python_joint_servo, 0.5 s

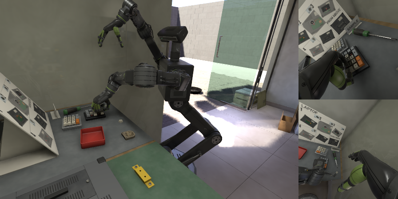R joints 146 -8 -96 55 -69 94 -117, 425 113 400, 0 0 -100, 100 0 0, 96, tips 15 -12 123, 21 106 124, 4 106 125, -13 107 122, -28 104 102. L joints 111 46 -115 118 60 -77 99, 490 204 29, -1 0 -100, -93 -36 1, 9, tips 18 -29 107, 18 -63 108, 6 -43 72, -10 -40 63, -21 -39 57. Torso joints 310. Base. Camera 331 1082 456, -13 -92 -37, -99 12 4
right.servo_j([2.550, -0.142, -1.678, 0.961, -1.212, 1.636, -2.045])
right.gripper.move(0.096)
right.move_thumb(0.015, -0.012, 0.123)
right.move_index(0.021, 0.106, 0.124)
right.move_middle(0.004, 0.106, 0.125)
right.move_ring(-0.013, 0.107, 0.122)
right.move_little(-0.028, 0.104, 0.102)
left.servo_j([1.930, 0.801, -2.015, 2.060, 1.050, -1.342, 1.719])
left.gripper.move(0.009)
left.move_thumb(0.018, -0.029, 0.107)
left.move_index(0.018, -0.063, 0.108)
left.move_middle(0.006, -0.043, 0.072)
left.move_ring(-0.010, -0.040, 0.063)
left.move_little(-0.021, -0.039, 0.057)
torso.move(0.310)
base.move(0.000, 0.000, 0.000)

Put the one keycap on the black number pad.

left.servo_j([1.967, 0.816, -1.961, 2.075, 1.113, -1.252, 1.489])
left.gripper.move(0.015)
left.move_thumb(0.017, -0.026, 0.107)
left.move_index(0.017, -0.068, 0.107)
left.move_middle(0.006, -0.043, 0.074)
left.move_ring(-0.010, -0.040, 0.065)
left.move_little(-0.021, -0.039, 0.059)
